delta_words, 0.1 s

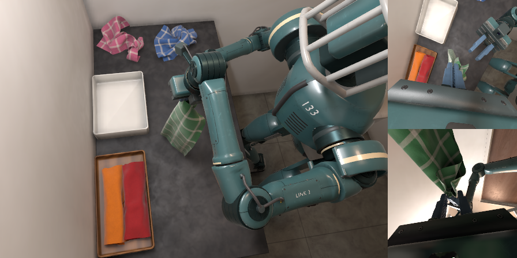R 59 802 492, -26 -36 -90, 96 -1 -27, 26. L 15 713 424, -22 95 22, 94 14 31, 2. Camera 1063, 5 91 42, 100 -6 0

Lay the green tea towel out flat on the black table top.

R right 5 up 5 near 10 cw 2 tipleft 1 L right 0 close 2
